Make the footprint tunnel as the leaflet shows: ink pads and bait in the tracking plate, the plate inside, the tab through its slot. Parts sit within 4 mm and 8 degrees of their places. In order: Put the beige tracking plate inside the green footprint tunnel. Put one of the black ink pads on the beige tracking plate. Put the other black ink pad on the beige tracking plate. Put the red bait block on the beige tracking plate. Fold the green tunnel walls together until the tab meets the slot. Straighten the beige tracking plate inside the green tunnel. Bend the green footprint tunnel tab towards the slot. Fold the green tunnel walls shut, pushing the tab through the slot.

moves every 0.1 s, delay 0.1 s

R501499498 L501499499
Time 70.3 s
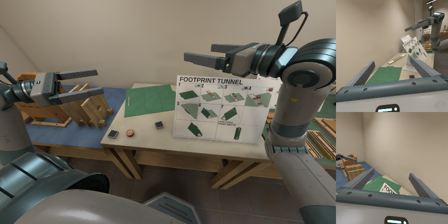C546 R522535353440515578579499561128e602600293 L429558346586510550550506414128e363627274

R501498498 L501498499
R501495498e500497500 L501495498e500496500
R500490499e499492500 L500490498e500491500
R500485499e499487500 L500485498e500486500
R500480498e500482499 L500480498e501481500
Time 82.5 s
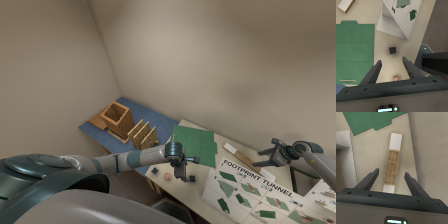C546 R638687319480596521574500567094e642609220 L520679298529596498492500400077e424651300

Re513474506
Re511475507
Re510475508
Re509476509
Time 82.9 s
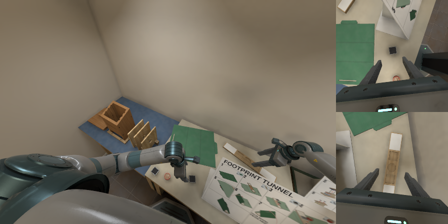C546 R638687319480596522574500567094e648598222 L520678298529596498492500400077e424651300

Re508477510
Re507477511
Re506477511
Re505478512
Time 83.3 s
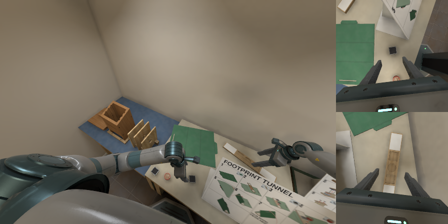C546 R638687319480596522574500567094e650592225 L520678298529596498492500400077e424651300

Re504480512
R499498500e504479513
Re503480514
Re503477514
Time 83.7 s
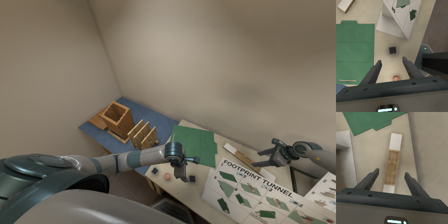C546 R638687319480596522574500567094e652584228 L520679298529596498492500400077e424651300

Re502478515
Re501479515
Re500480516
hold
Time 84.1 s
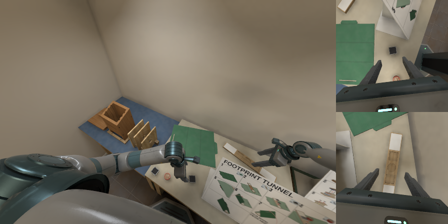C546 R638687319480596522574500567094e653575233 L520679298529596498492500400077e424651300

Re499492510
R499499499
hold
hold
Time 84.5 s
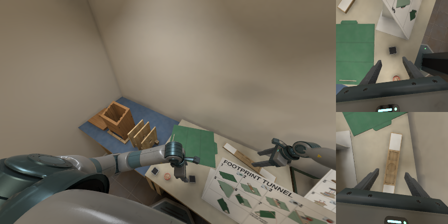C546 R638687318480596522574500567094e653573235 L520679298529596498492500400077e424651300

hold
R495509503
R492521506
R489531509
R490534509
